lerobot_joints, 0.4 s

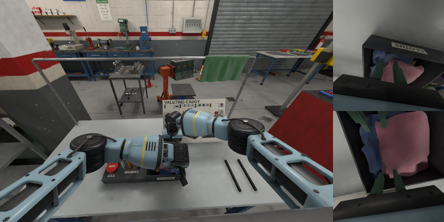R joints 82 9 -100 58 -89 74 -131, 501 -53 858, -13 6 -99, -1 100 6, 25. L joints 76 2 -101 89 54 -83 94, 379 -55 859, 24 6 -97, -1 100 6, 25. Torso joints 517. Base. Camera 98 -5 1455, 79 -4 -62, -5 -100 0
{"right_j1.pos": 81.6, "right_j2.pos": 9.1, "right_j3.pos": -99.5, "right_j4.pos": 58.4, "right_j5.pos": -89.4, "right_j6.pos": 73.8, "right_j7.pos": -131.1, "right_grip.pos": 23, "left_j1.pos": 75.7, "left_j2.pos": 1.6, "left_j3.pos": -101.0, "left_j4.pos": 89.5, "left_j5.pos": 54.0, "left_j6.pos": -83.4, "left_j7.pos": 94.2, "left_grip.pos": 23, "t1.pos": 517.3, "forward.pos": 0.0, "left.pos": 0.0, "turn_left.pos": 0.0}

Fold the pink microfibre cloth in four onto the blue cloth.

{"right_j1.pos": 83.9, "right_j2.pos": 9.2, "right_j3.pos": -100.3, "right_j4.pos": 60.1, "right_j5.pos": -89.6, "right_j6.pos": 76.9, "right_j7.pos": -128.9, "right_grip.pos": 26, "left_j1.pos": 77.2, "left_j2.pos": 2.5, "left_j3.pos": -100.0, "left_j4.pos": 92.0, "left_j5.pos": 54.7, "left_j6.pos": -82.4, "left_j7.pos": 95.5, "left_grip.pos": 25, "t1.pos": 516.7, "forward.pos": 0.0, "left.pos": 0.0, "turn_left.pos": 0.0}
